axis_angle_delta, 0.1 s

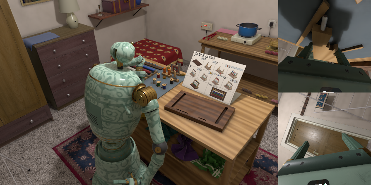R -229 -271 609, -80 45 40, -13 52 -85, 110. L 429 169 815, -49 -29 -82, 52 -86 0, 72. Base. Camera -571 -971 1767, 55 62 -56, 72 -69 -7

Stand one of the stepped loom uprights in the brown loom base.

left position: -0.1 0.0 0.5; rotation: 0.38 -0.92 -0.03 1.6; gripper: 6.1
base: 0.0 0.0 0.0
